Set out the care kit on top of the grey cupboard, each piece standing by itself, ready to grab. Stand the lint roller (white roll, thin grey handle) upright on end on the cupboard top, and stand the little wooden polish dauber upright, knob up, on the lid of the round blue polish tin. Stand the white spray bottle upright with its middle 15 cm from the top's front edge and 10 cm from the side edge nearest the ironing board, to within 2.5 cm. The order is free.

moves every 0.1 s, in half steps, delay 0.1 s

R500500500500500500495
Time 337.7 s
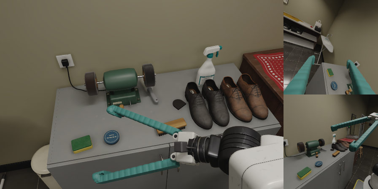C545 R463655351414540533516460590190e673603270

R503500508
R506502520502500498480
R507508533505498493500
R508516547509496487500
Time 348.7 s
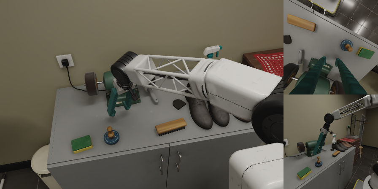C545 R467718443480591536413499451058e577583319

R602510537500498496500
R602510539497492492503
R599502547
R591492556502504496500
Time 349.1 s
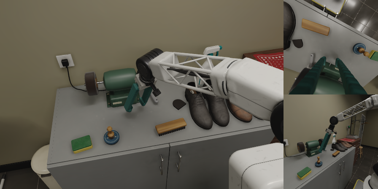C545 R488719452479592534414499449058e583583317

R582486563508514499500
R574486563512518501500
R562492559512518503500
R549498552510516501500
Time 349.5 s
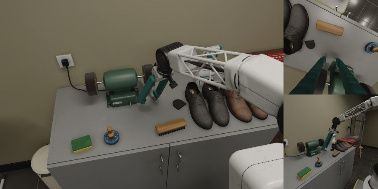C545 R505717464479590539410499456061e586582316

R534504539506510499500
R518506524504506500500
R509506513
R503504506
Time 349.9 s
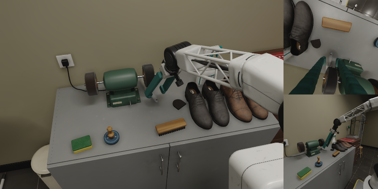C545 R511718472480588543408498461061e586582318

hold
hold
hold
R498508504
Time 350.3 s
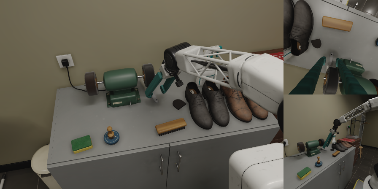C545 R511718472481588544408499462061e586583318

R495518509502502498500
R491534515
R490544519
R490548523500502500500
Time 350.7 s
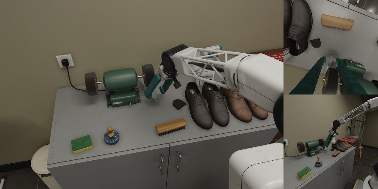C545 R509724475483588544407501463061e583583322

R490544521
R492538519
R495528514500500500460
R497516508500500500460
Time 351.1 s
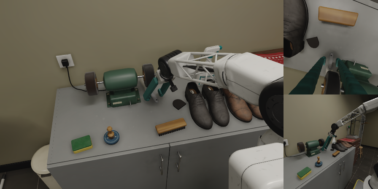C545 R508732479483588544407500463061e579584329

R498508504502500500460
hold
hold
R500500500500500500460
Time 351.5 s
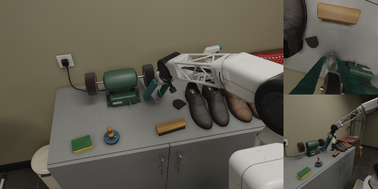C545 R507733480483588545407501463048e579585330

R500500500500500500467
hold
hold
hold
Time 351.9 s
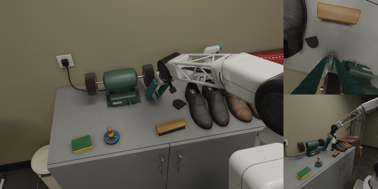C545 R507734480483588545407501463028e579585330

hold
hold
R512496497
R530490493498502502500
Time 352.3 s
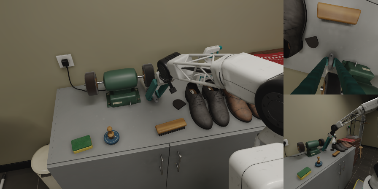C545 R508733479483588545407501463027e579584329

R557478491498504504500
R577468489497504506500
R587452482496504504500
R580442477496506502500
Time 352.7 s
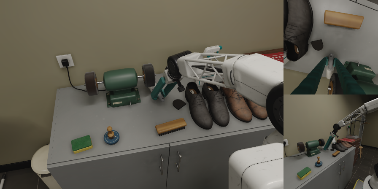C545 R520728477480588544406496465029e586583321

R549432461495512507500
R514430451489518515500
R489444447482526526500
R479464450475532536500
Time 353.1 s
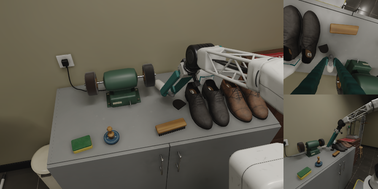C545 R528714469477588542404486475030e592582308

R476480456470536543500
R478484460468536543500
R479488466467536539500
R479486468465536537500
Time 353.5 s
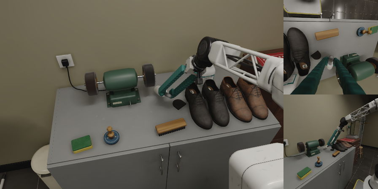C545 R524710460460586532410457505029e593582306

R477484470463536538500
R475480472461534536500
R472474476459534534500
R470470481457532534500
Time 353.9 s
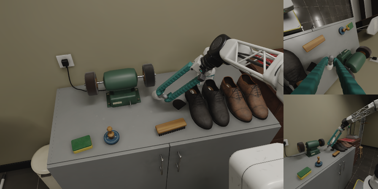C545 R518705453444580521433441545028e593582309

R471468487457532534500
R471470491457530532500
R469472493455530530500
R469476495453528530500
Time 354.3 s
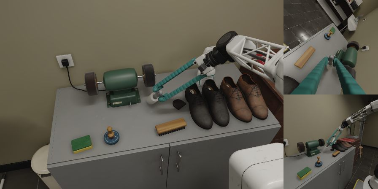C545 R512699451431571511460449576028e593582317

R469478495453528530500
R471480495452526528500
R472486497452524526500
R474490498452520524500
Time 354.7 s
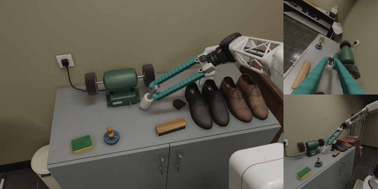C545 R506695450419559503485474595028e594584327

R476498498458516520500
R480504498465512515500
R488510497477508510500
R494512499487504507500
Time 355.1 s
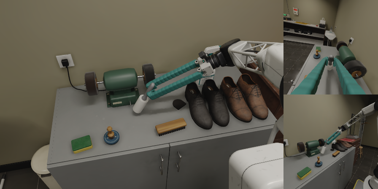C545 R502695449413550498495497600028e594585337

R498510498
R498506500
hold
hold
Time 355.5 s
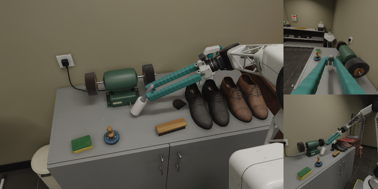C545 R501697449412548497496500600028e594586339

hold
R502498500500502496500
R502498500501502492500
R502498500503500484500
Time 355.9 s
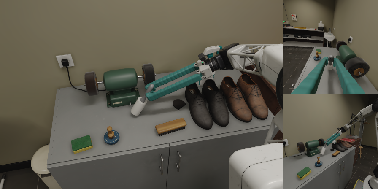C545 R501697449414550497497500600028e594585337

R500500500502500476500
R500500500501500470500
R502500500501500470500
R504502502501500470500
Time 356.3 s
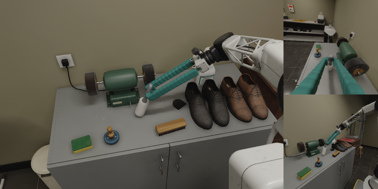C545 R501697449424565497496500600028e591584331

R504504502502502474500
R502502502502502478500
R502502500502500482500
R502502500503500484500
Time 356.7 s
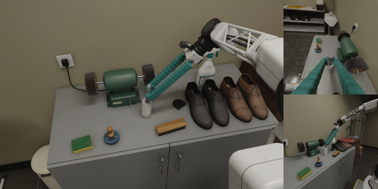C545 R502698450438579498497500600028e589584329

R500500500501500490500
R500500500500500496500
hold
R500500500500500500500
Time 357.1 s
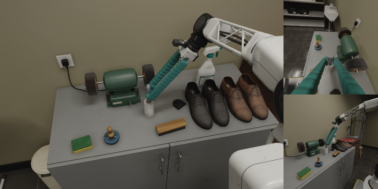C545 R502698450444583498497500600028e588584329

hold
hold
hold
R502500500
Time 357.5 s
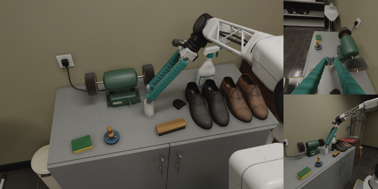C545 R502698450444583498497500600028e588584328

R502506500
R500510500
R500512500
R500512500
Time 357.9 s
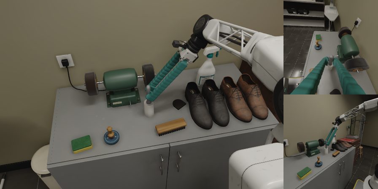C545 R502699450443582498497500600028e588584329

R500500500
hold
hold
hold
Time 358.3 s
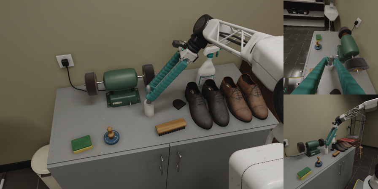C545 R502699450444583499497500600028e588584329

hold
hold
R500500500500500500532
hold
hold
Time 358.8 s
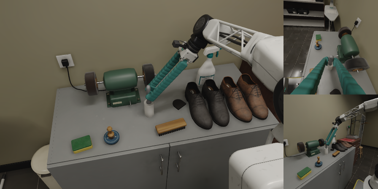C545 R502699450444583498497500600028e588584329

hold
hold
hold
hold
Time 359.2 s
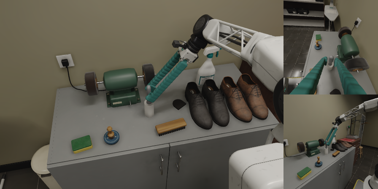C545 R502700450444583498497500600056e588584329

hold
hold
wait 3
R506488499
R516476501502498498500
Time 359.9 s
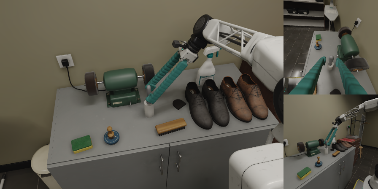C545 R502699450444583498497500600060e588584328

R539466504510490495500
R561464508517482492500
R586476514525470488500
R600492519533462483500
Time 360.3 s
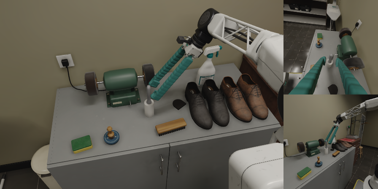C545 R515692451448585502484488598060e590583324

R605502525534458481500
R603502527534458479500
R600498537534456477500
R600488541534454475517
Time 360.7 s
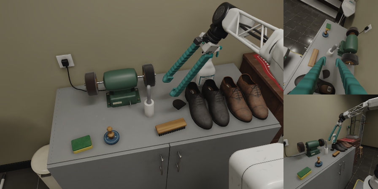C545 R533692456456589508457471585060e593583320

R599482545532456473500
R593476548529456471537
R589474550527454471500
R585474552527454469540
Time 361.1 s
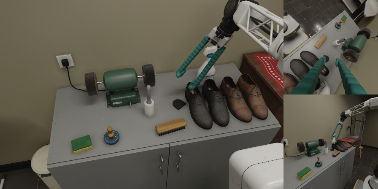C545 R555687467468593516424465554065e594583321

R585472554525454470540
R584466559525454470540
R582464565523456470540
R576456565521456468540
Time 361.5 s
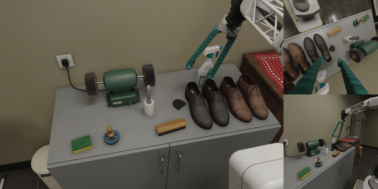C545 R571681477478595523407473524096e594583325

R570456564519456468500
R562458561517458468500
R553470553516466474500
R544484546512476481500
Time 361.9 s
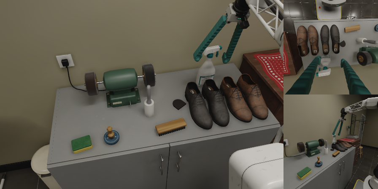C545 R585672489489595529401492491131e595584331

R533496533507488487500
R520504522503496492500
R511506511
hold
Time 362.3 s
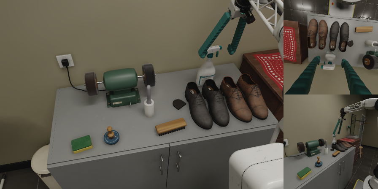C545 R591672496494595532402500482131e595585334

R500500500502500500500
hold
hold
R498514504
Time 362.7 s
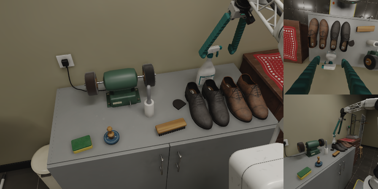C545 R591672496494594533402500482131e595585333

R497532510500498500500
R496556518500496500500
R494572523500496500500
R492582527
